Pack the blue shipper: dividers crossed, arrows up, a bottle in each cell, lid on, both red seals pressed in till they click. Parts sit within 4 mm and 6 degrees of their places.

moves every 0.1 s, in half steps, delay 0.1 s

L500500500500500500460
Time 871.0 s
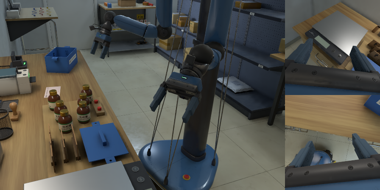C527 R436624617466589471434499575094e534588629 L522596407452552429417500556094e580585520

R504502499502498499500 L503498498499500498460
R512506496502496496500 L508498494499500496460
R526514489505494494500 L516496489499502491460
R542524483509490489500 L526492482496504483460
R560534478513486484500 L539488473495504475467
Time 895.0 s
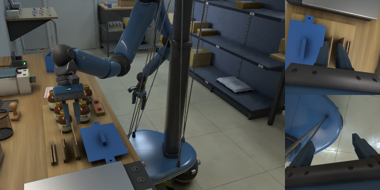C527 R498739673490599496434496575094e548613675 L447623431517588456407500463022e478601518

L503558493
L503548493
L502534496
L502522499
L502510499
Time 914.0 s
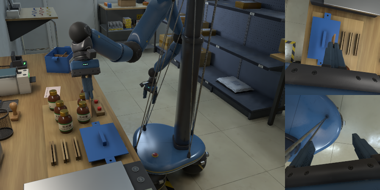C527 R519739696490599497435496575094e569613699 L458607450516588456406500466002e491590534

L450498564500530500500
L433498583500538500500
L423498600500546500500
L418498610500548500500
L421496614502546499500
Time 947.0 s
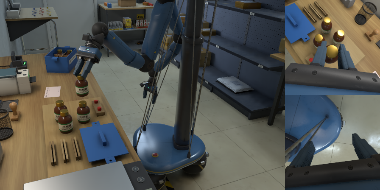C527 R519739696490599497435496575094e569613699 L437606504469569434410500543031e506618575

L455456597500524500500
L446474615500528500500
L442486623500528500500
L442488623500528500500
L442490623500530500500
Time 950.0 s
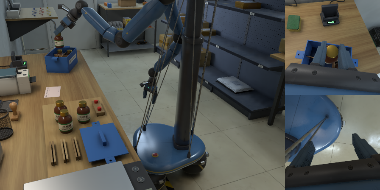C527 R519739696490599496435496575094e569613699 L369600650427568502504501600031e475598618

L470530502
L481538501
L496542501
L504556499
L504566499
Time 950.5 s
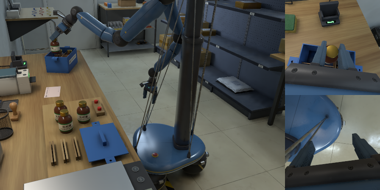C527 R519739696490599496435496575094e569613699 L363609650427569504505500600031e473597617

L502576499
L500574500
L502558499
L502538499
L502524499
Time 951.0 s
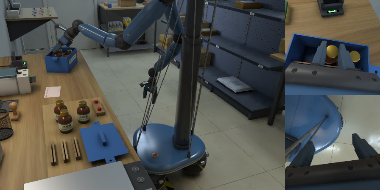C527 R519739696490599496435496575094e569613699 L363628650427569504505500600031e477601615

L503514501501500502510
L501506502500500500505
hold
L500502500500500500500
hold
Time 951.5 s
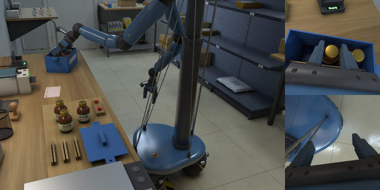C527 R519739696490599496435496575094e569613699 L363632650427568504505500600041e478601615

hold
hold
hold
L500484500
L500468500
L502446496
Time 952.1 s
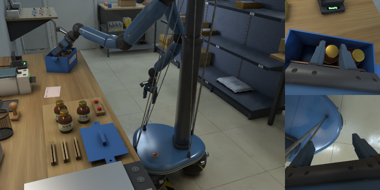C527 R519739696490599496435496575094e569613699 L363631650427568504505500600036e478601615

L505430489500498500512
L512440468501492502500
L519460440499488503500
L529478409499484503500
L537484389499478503500
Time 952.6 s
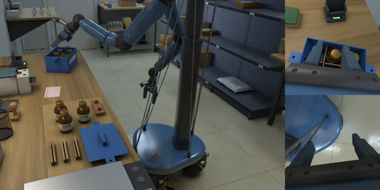C527 R519739696490599496435496575094e569613699 L366617643426567500500500600048e479602613

L542490375499476503500
L545490372499476503500
L545492372499476503500
L545494372498474501500
L545496372498474501500
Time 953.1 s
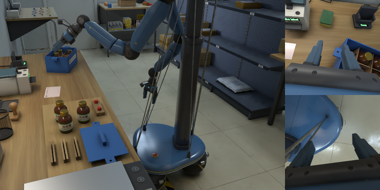C527 R519739696490599496435496575094e569613699 L377613610426565485479499598048e489612601

L545496372498474501500
L545498372498476501500
L546500373498476501500
L546502373499474498500
L546504373499474498500
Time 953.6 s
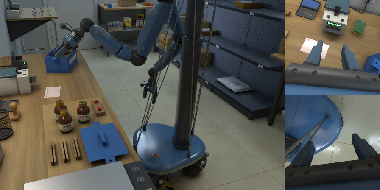C527 R519739696490599496435496575094e569613699 L390612575431564468457499590048e499616592

L546506373500476500500
L547508375500476500500
L547510375499474498500
L547514375499474498500
L547514375502476499500
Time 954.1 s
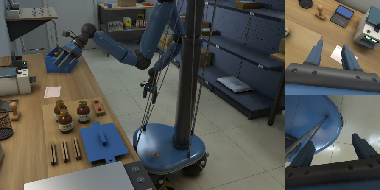C527 R519739696490599496435496575094e569613699 L403614540441565452437500578048e504618584

L548514376502476499500
L548516376501476497500
L546518380502476496500
L542516393503478498500
L535512410502482499500
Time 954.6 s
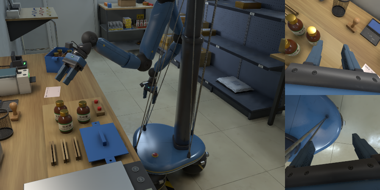C527 R519739696490599496435496575094e569613699 L416619506454567442421500562048e504617575

L524510437501488497500
L514506464499492498500
L507502485
hold
hold
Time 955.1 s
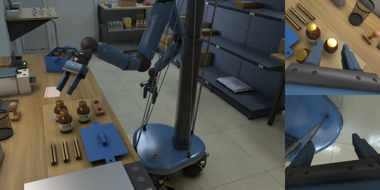C527 R519739696490599496435496575094e569613699 L422622491461568438415500553048e503616570

hold
L493512490
L486524480
L482532474
L481534469
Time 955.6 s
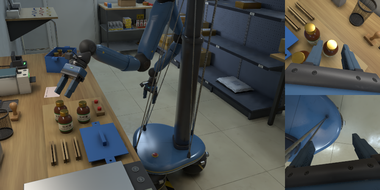C527 R519739696490599496435496575094e569613699 L420625488461568438415500553048e503615569

L486528476
L490518485
L495506493
hold
hold
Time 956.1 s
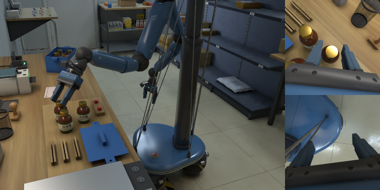C527 R519739696490599496435496575094e569613699 L417631483461568438415500553048e500614567

L500500500500500500470
hold
hold
hold
hold
hold
